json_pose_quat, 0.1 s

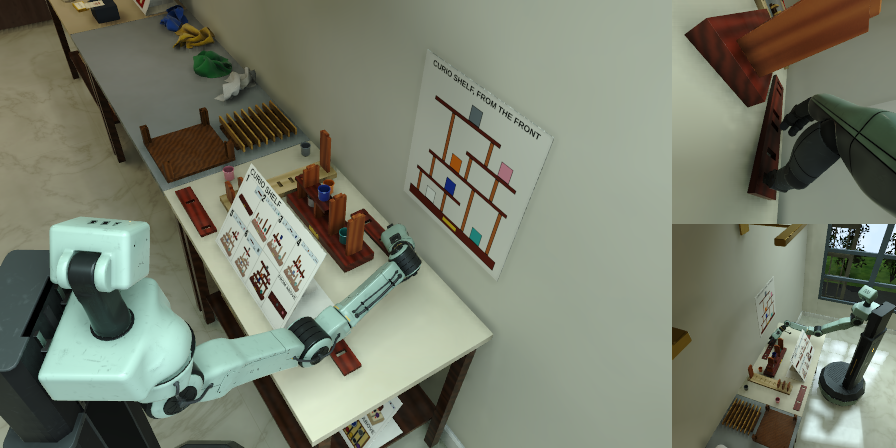R 624 630 813, 41 37 -84, -39 90 20, 78, tips 17 9 149, 31 106 150, 8 106 150, -13 48 80. Base. Camera 363 -513 2111, 3 70 -72, 100 -1 4
{"arm": {"position": [0.624, 0.630, 0.813], "rotation": [0.242, -0.169, 0.943, 0.151], "gripper": 0.078, "thumb": [0.017, 0.009, 0.149], "index": [0.031, 0.106, 0.150], "middle": [0.008, 0.106, 0.150], "ring": [-0.013, 0.048, 0.080]}, "base": [0.000, 0.000, 0.000]}

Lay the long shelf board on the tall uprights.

{"arm": {"position": [0.635, 0.602, 0.807], "rotation": [0.237, -0.168, 0.945, 0.153], "gripper": 0.086, "thumb": [0.023, 0.001, 0.149]}}
